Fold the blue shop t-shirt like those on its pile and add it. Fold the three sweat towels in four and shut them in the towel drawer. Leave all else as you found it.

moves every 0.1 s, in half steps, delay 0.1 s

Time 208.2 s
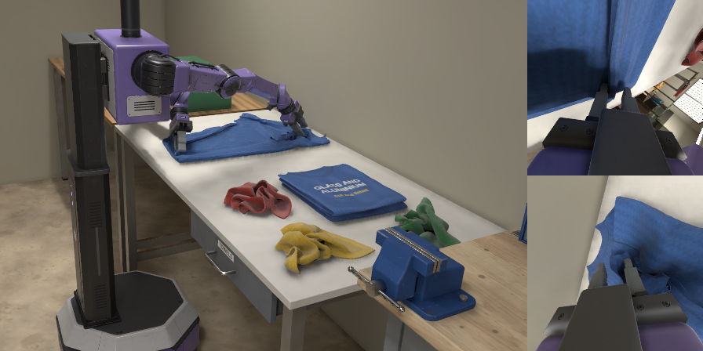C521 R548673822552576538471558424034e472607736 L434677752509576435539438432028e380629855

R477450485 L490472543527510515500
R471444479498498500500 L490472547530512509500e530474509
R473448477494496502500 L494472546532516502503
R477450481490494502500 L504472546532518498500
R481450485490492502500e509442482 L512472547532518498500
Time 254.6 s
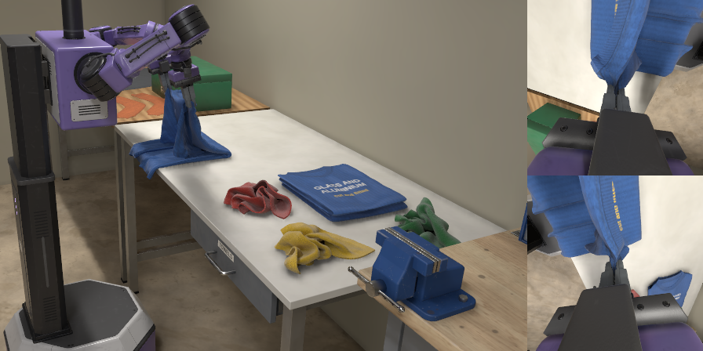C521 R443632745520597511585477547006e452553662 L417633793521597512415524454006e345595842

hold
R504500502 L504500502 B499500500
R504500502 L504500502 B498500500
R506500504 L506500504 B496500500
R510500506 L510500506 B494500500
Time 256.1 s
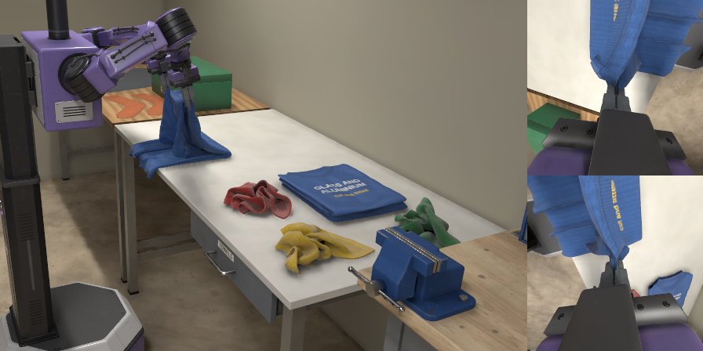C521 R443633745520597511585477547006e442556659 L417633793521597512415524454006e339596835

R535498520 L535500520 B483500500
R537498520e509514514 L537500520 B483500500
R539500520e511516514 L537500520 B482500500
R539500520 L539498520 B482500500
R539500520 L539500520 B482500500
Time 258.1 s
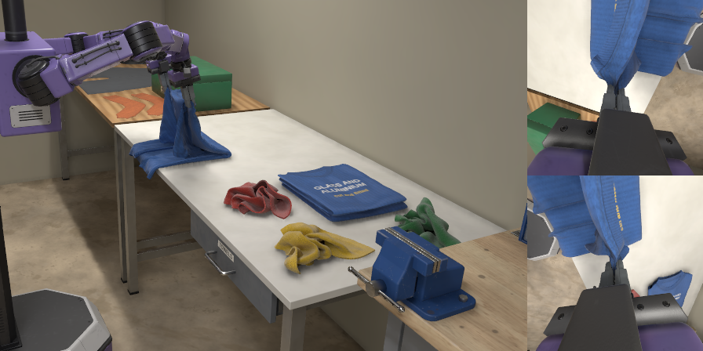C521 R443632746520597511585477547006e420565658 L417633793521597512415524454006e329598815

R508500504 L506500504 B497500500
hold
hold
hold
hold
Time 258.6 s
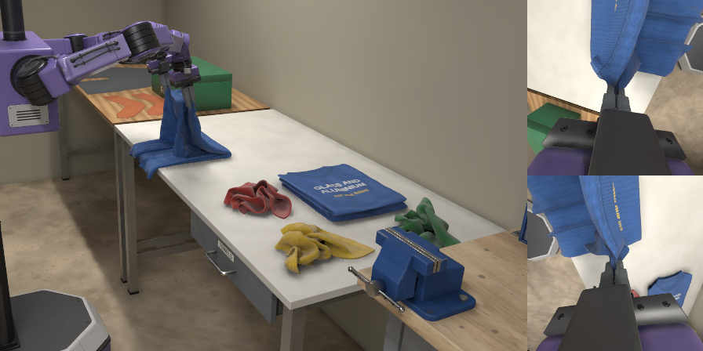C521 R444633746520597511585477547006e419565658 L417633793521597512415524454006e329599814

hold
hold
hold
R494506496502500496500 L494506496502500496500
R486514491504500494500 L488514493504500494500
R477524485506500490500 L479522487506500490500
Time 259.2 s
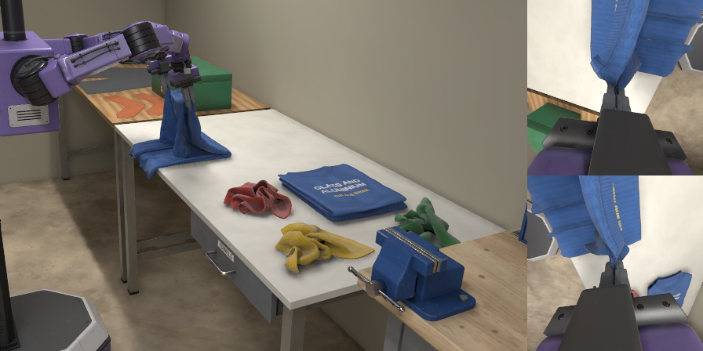C521 R443634745522597512585475547006e419565657 L416634793522597513415526454006e328600815

R471528481507500486500 L473528483507500486500
R467534482509500484500 L469532479507500484500
R465536482509500484500 L469536481507500484500
R467536482509502484500 L469536481507500484500e459528512
R467536480509502484500e501496484 L471536481507500484500
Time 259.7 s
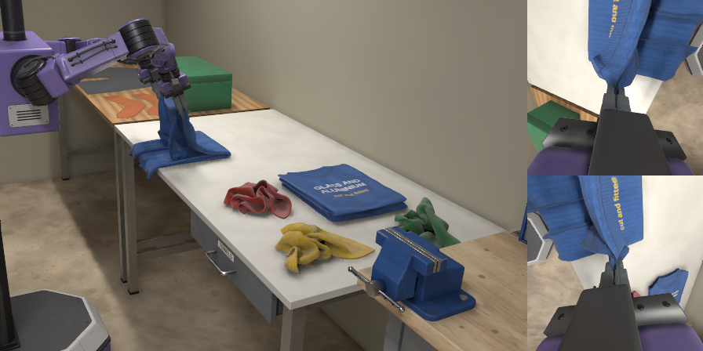C521 R437640742532593517581463545006e419562652 L411640789533593518419537455006e320604818

R469536481509502484500 L471536481509500484500
R469538481509500484500 L471536481509502484500
R469538481509500484500 L469538483509502486500
R469538481509500484500 L471538483507500484500
R469538483509500484500 L469538485509500484500
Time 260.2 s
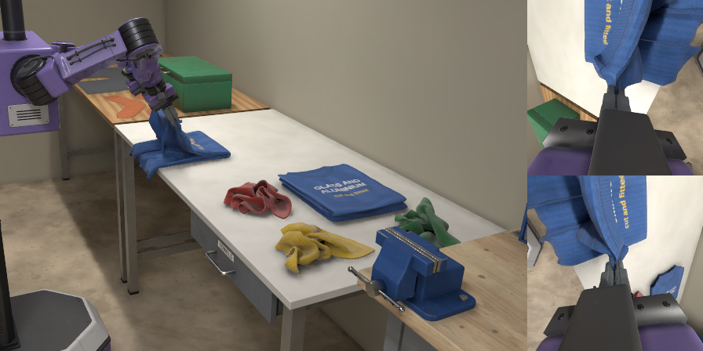C521 R431648738543587523577451541006e419562651 L405648785543587524423549459006e312608819

R469538483509500482500 L471540483509500482500
R471540483509500480500e501510520 L471538485509500482500e464526502
R471540483509500480500e503516524 L471540485509500482500
R471540485511500479500 L471540485511500481500
R471538485511500479500 L471540485511500479500
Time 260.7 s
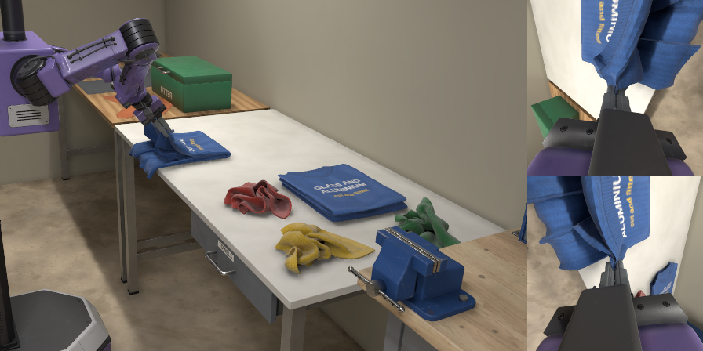C521 R425656734555578529569438537006e419564655 L399656782554579529431562462006e304613820

R471540485511500479500 L473540483511500479500
R473540485511500481500 L473540485511500479500
R473542485511500481500 L473540485511500479500
R473540485511500479500 L473542485511500479500
R473542485511500479500 L473542485511500479500
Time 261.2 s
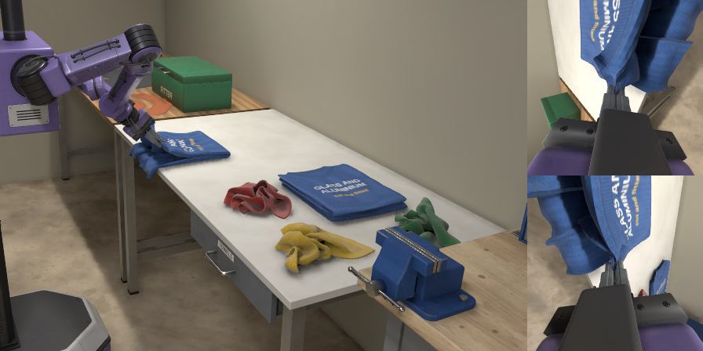C521 R419665731565567535559426532006e419569664 L393665779565567535441574468006e298618819

R475540487511500477500 L473540485511500479500
R477536489511500479500e498554544 L477536487511500479500
R479532489509500482500 L481532483509500482500e506506500
R482528491509500484500 L483530485507500484500e542472508
R486526491507500486500 L485526489505500486500e573442513
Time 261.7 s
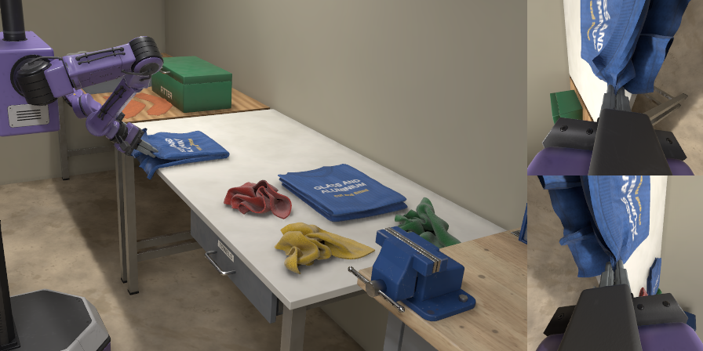C521 R414672729574555540548416526006e419580673 L388672776574555540452584474006e298620818

R490522492505500488500 L488520497506500490500e577434512
L492512504e554452505
R496506498 L494506504
L496502502502500500500
hold
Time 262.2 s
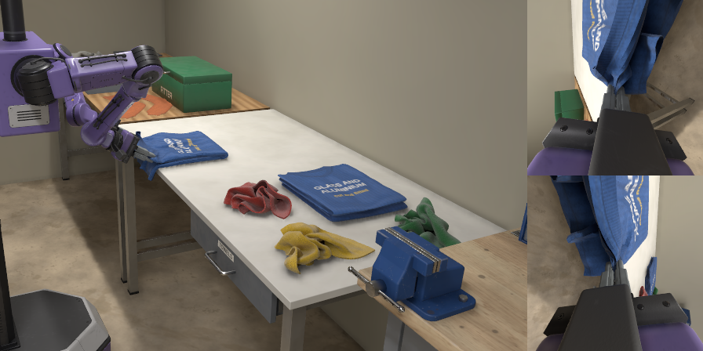C521 R413675728576550541544413524006e418585676 L387675776576550541456587476006e308612820

hold
hold
hold
hold
hold
hold
hold
hold
L500500500
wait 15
R496502496504500494512 L498504494504500494513e538484494
R494504494507500488534 L494506494507500488535e566470489
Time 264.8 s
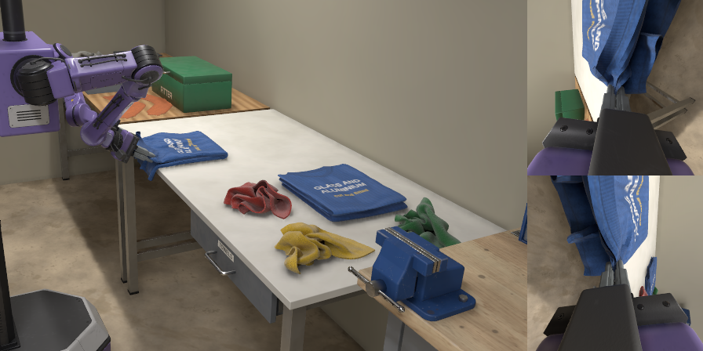C521 R413675728577549541543413524019e418585676 L387675776577549541457587477007e309611819

R488506491511500479500 L488506495511500479500e575472484
R481504489515500475503 L482504495515500477506e569488479
R471502485513498477500 L473502487513500477500e551510478
R461500482511498479505 L465500480511500479504e535524480
R457502478509500484500 L459500476509500482500e517536483
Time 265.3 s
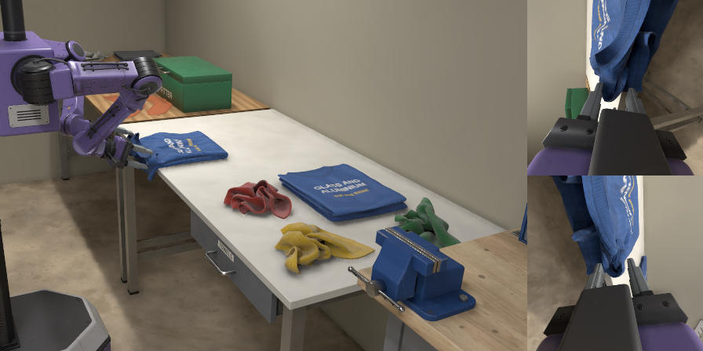C521 R408676726583534545530406516048e417596679 L383676773583534545470594484048e322609816

R455504478507500484507 L457502476507500486508e507538486
R455506480507498486500e502596462 L457504476507500488500e501542486
R455506480507498488507e506628414 L459506478507500488507e497544486
R455508478508498490500e498652372 L457508478507500488500e493546484
R461508476505500488503e484646369 L459508478505500488503e491546484
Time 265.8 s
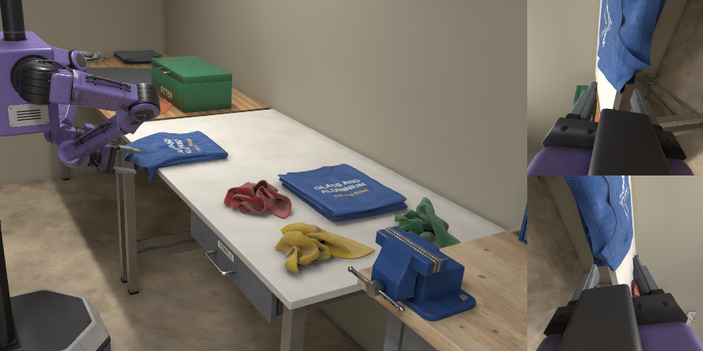C521 R400677722585525547522403511062e417612674 L374677769585524546479597489063e323616813

R469506477505500488500e473608401 L465506480506500490500e491540486
R477504483504500490500e475568439 L473506485
R486502491
hold
hold
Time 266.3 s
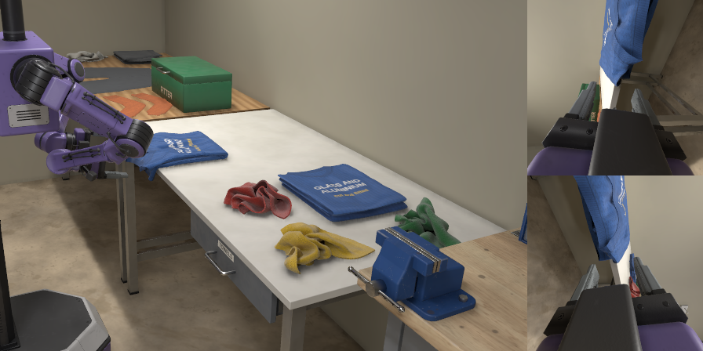C521 R394678718587518547516402508065e413634654 L368678766587518547484598492066e321623811

L500500498
hold
hold
hold
hold
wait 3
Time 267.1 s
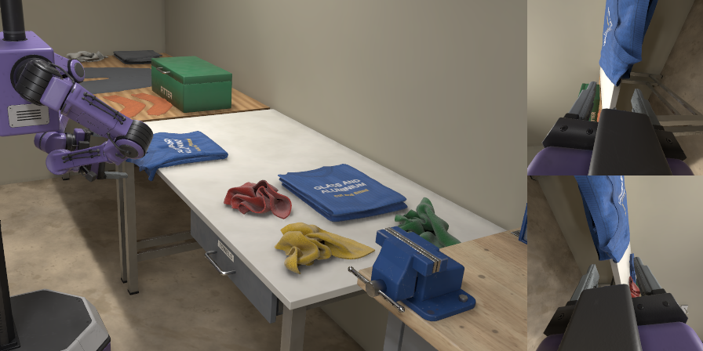C521 R394678718586518547516402508065e413634654 L368678766587518547484598492066e321624811

hold
R500510508504500496509 L506508496502500494509
R501520516506500490523 L514518491506500490523
R505530524509500484500 L522528491507500484500
R511532527509500480504 L528532493509500480527
R521530527509500482500 L534532502509500482500e530526466
R531526525507500486500 L537528510507500484528e537512472
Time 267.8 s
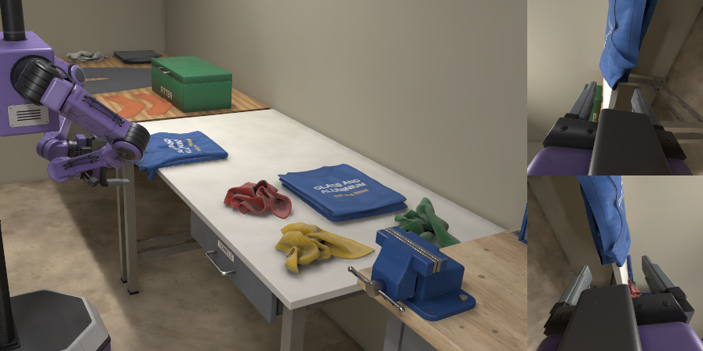C521 R395683722588507547506400503092e409638658 L372683764588507547494600496080e323630806

R533520520506500490500 L537520516506500490500e537498480
R531512515504500494500 L531512517504500494500e531494484
R518506509502500496500 L521506511
L508502506502500498500
hold
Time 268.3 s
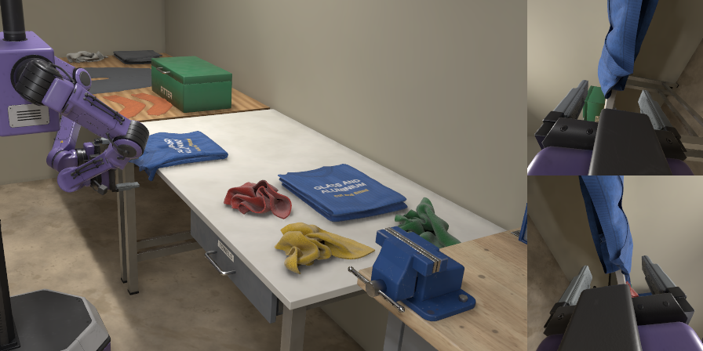C521 R401686726588500547500400500092e409636662 L378686767588500548500600500094e329630803

R500500500
hold
hold
R502500502 L502500500
R506500504 L506500502
R510500506 L510500506
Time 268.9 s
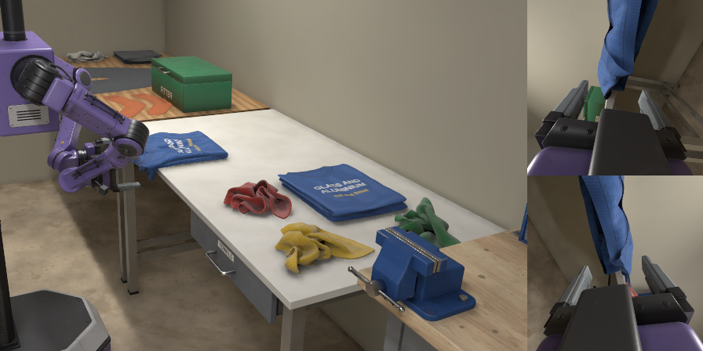C521 R401686726588500547500400500092e409636663 L379686767588499548501600500094e329630803

R512500505 L514500507e518488495
R514500507 L514500507e522486495
R514500507 L514500505e522486495
R514500507 L512500507e516488495
R512500507 L512500507
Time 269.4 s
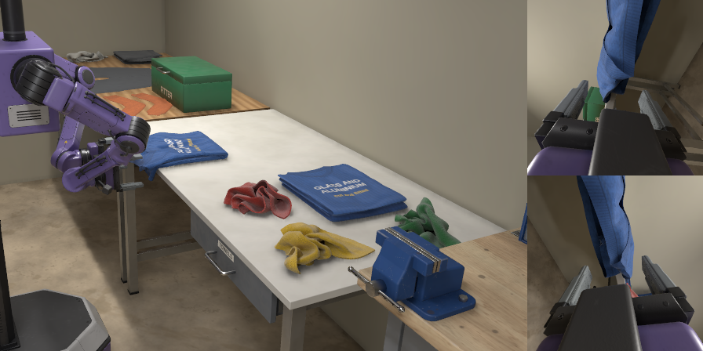C521 R404686727588500547500400500092e410634665 L382686769588499548501600501094e333627802

R512500507 L512500507
R512500505 L512500507
R514500505 L514498507
R514500505 L514500507
R514500507 L514500505
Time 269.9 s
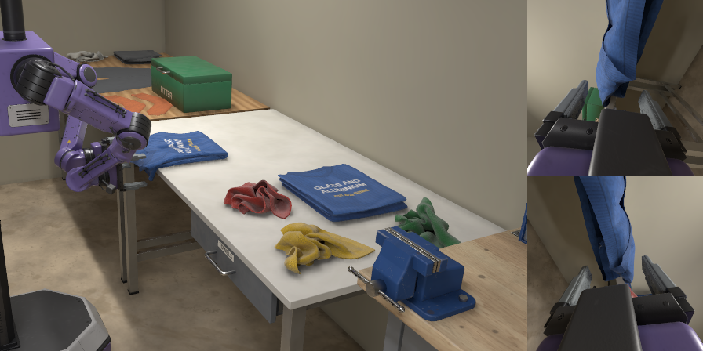C521 R407686728588500547500400500092e411631667 L384686770588499548501600500094e335625802

R512498507 L512500505
R512500507 L512500507
R512500507 L512500507
R512500507 L512500507
R514500507 L512500507
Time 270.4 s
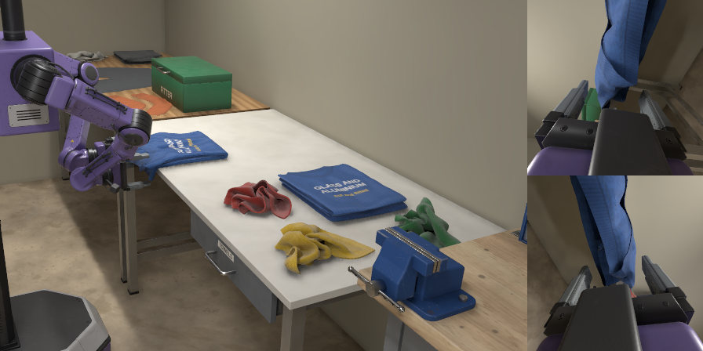C521 R410686730588500548500400500092e412629669 L387686772588499548501600500094e337624801

R514500505 L512500507e518486493
R514500505 L514500505498500502500e522484491
R512500507 L514500505e522484491
R512500507 L514500505e516488493
R512500507 L512500507e514488493
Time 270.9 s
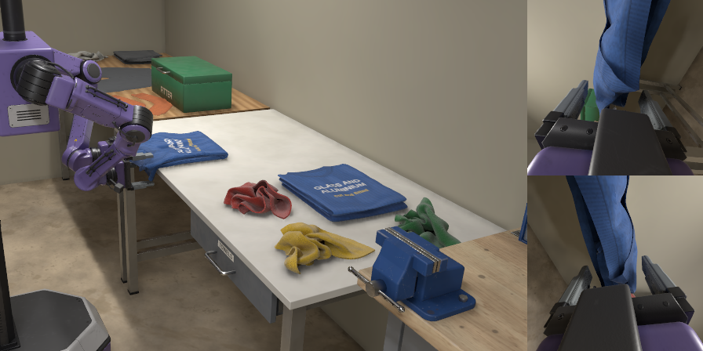C521 R412686732588500547499400500092e412627670 L390686773588500548500600500094e340621800

R512500507 L512500507
R512500507 L512500507
R514500507 L514500507
R514500505 L514498507
R514500505 L514500507
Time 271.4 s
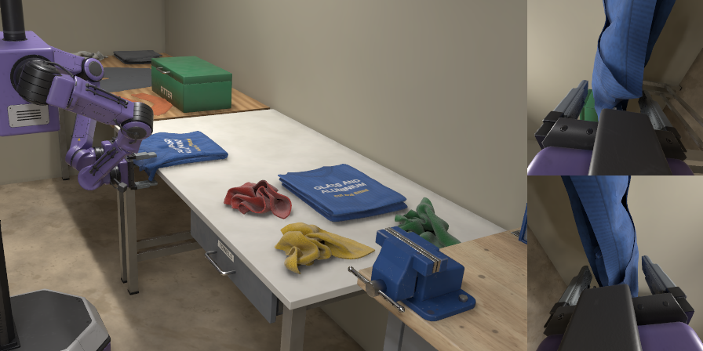C521 R415686733588500547500400500092e412625672 L393686775588500548500600500094e342619799

R512500507 L512500505
R512500507 L512500505e514490491
R512500507 L512500505e517488487
R512500505500500502500 L512500507e519486485
R510500504 L510500506e515488489
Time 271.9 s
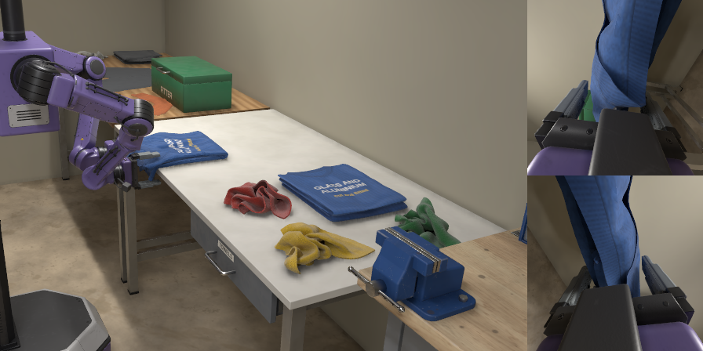C521 R418686735588500548500400500092e413623673 L395686776588500547500600500094e345617797

R506498502500500502489 L506498504500500500488
R500496500 L502494500
R498490500 L498490498
R496488498 L494488498
R494486496 L494488496
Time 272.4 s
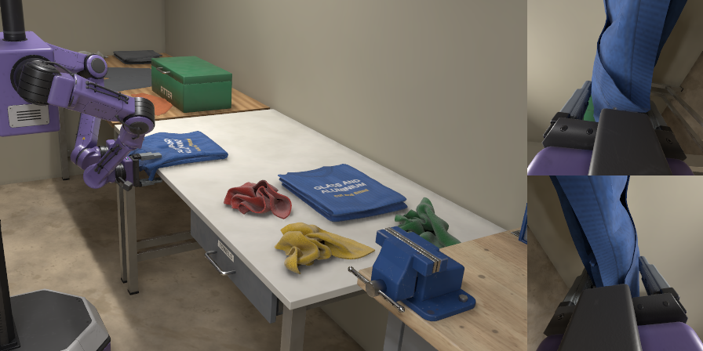C521 R418685735588501548501400500081e413622673 L396685776588500547500600500082e346615797

R494486496500500498491 L494488496500500500491
R492488496 L492490496
R490492494 L490492494
R488496493 L488494495
R488498493 L488496493
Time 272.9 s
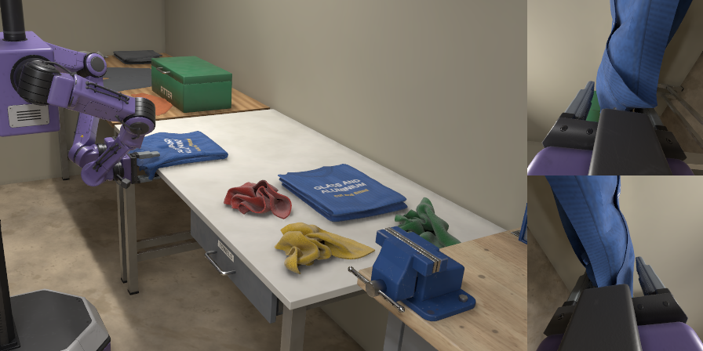C521 R416683734588500548500400500072e414622672 L394683775588500547500600500073e345615798

R488498493 L486496493
R486498493500498500489 L486498493500500500489
R486498493 L486498493
R486498493 L488500493
R488498493 L488498493
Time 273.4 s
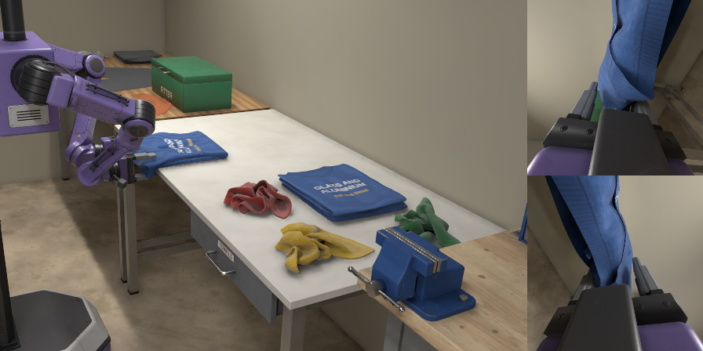C521 R414683732588500548500400500061e414624670 L391683774588500547500600500062e343616799

R488500493 L488500493
R488498495500502500467 L488498493500500500466
R490496496 L490496494
R494492498 L494492498
R498492498500500500497 L498492500
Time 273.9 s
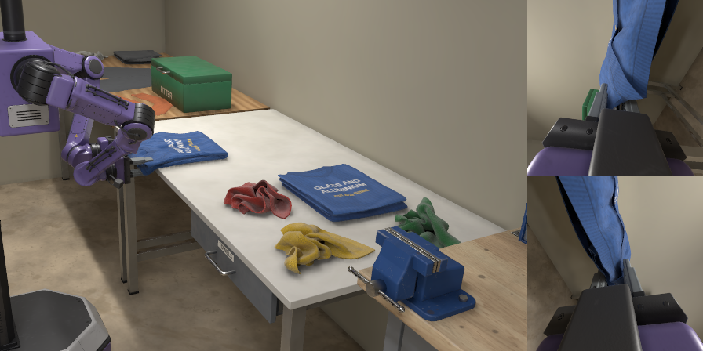C521 R412682731588500547500400500029e414626669 L389682773588501548500600499028e342617800

hold
hold
hold
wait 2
R500500500500500500503
hold
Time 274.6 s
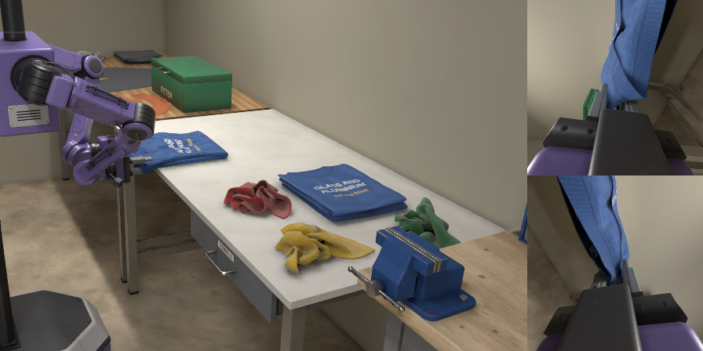C521 R412681731588500548500400500027e414625668 L389681773588500547500600499028e342617800

R500500500500500500497
hold
hold
hold
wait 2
R498500500500500500503
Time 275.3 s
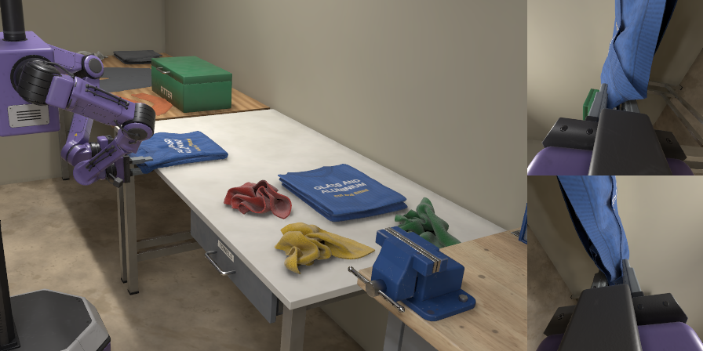C521 R412681731588500548500400500026e414625668 L389682773588500547500600500028e342617800

hold
R500500500500500500497
R500500500
hold
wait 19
R500500500500500500494 L500500500500500500493
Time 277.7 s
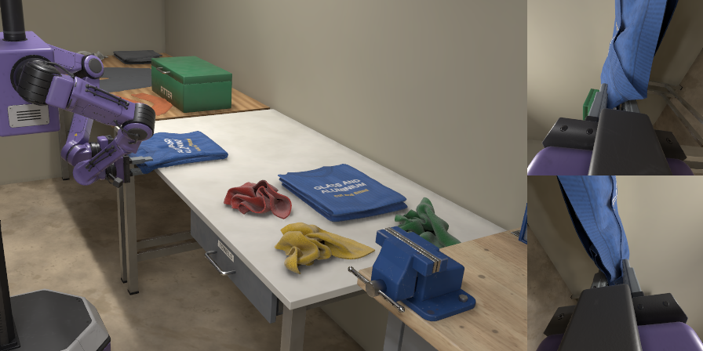C521 R411682731588500548500400500026e414625668 L389682773588500547500600500028e342617800

R500498500500500500490 L500498500500500500490
R500498500500500500492 L500498500500500500493
R500498500502500500491 L500498500500500500491
hold
R500500500500500500494 L500498500502498500494
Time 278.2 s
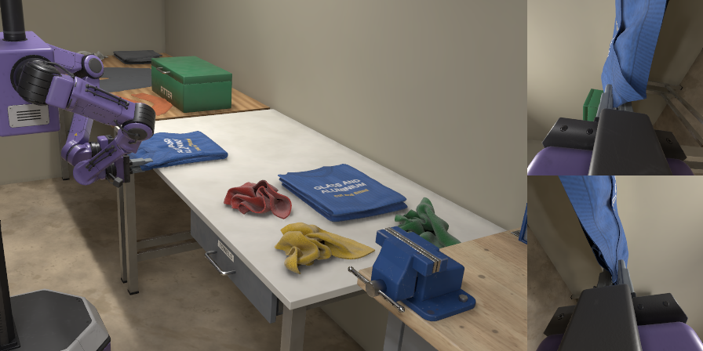C521 R412681731588500548500400500012e414625668 L389681773588500547500600500012e342617800

R500500500500500500494 L500498500502498500494
R500500500500500500495 L500498500500500500495
R500498498500500500495 L500500500500500500495
R500498498500500500495 L500500500500500500495
hold
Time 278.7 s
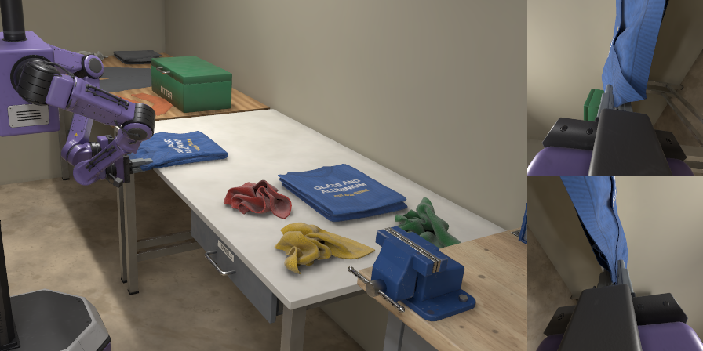C521 R412681731588500548500400500011e414625668 L389681773588500548500600500011e342617801

R500500500
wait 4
R500488500 L500488500
R500476502498500502500 L500476500498502500500
R504460502496500504500 L502460502496502502500
R506452504496500506500 L504452502496502504500
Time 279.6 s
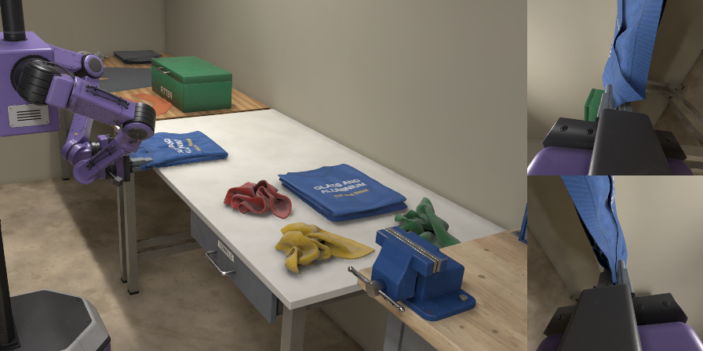C521 R412680731588500548500400500011e415624668 L389680773588500548500600500010e342616801

R508446504496500506500 L508446504496500506500
R510444506496500506500 L510444506496500506500
R512444507496500506500 L512442507496500506500
R514444507496500508500 L514444507496500506500
R514444509496500508500 L514444507496498508500
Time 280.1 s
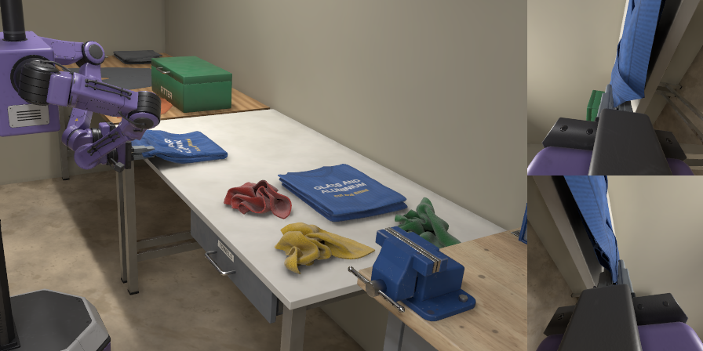C521 R414668732588506548505400503011e420612667 L391668774588506547495600497010e343600804

R516446509496500508500 L516446509494498508500
R518446509496502508500 L518446509494500508500
R520448509496502508500 L521448511494500508500
R523448511494500508500 L521448511496500508500
R525450513494500508500 L523450513496500508500
